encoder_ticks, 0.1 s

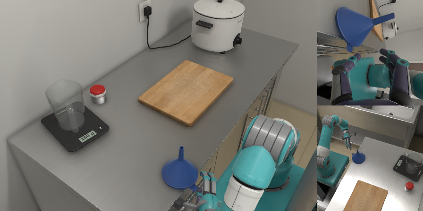R joints -92 42 104 -80 129 129, 177 223 978, 58 -77 -27, -5 -36 93, 39, tips 0 -27 122, 10 27 123, -10 26 123. Torso joints 528. Camera -21 695 1694, 45 -61 -65, -80 -60 0
1002,2528,3229,1132,3511,3520,39,0,-27,122,10,27,123,-10,26,123,528

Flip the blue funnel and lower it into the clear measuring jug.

951,2606,3236,1059,3538,3446,39,0,-27,122,10,27,123,-10,27,123,528
